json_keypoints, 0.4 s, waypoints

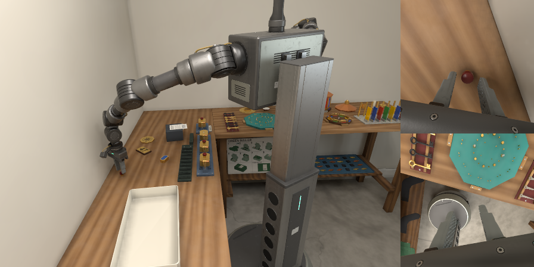R 440 -341 283, 0 0 -100, -1 -100 0, 40. L 438 636 39, 0 0 -100, 94 35 0, 38. Base. Camera -741 802 762, 79 -43 -43, -50 -87 -4
{"right": {"points": [440.0, -340.9, 403.3, 440.4, -311.1, 283.2, 440.0, -370.8, 283.3]}, "left": {"points": [438.7, 635.8, 159.3, 465.4, 645.7, 39.2, 411.4, 625.6, 39.4]}, "base": [0.0, 0.0, 0.000]}

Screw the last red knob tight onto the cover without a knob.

{"right": {"points": [440.2, -340.9, 403.2, 440.6, -311.1, 283.2, 440.1, -370.9, 283.2]}, "left": {"points": [437.7, 635.0, 142.8, 448.0, 639.0, 22.9, 429.2, 632.2, 22.7]}}
